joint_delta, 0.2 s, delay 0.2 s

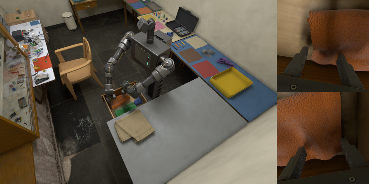R joints 68 -7 -129 47 -60 7 -107, 507 -104 636, -10 -16 -98, 98 -19 -7, 66. L joints 61 -9 -122 83 -48 -27 76, 329 -76 637, 3 -18 -98, 98 -19 7, 55. Torso joints 738. Base. Camera 815 719 2038, -37 -42 -83, -76 65 1

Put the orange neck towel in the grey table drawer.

R504502501503498501500500 L501501501504497498503500
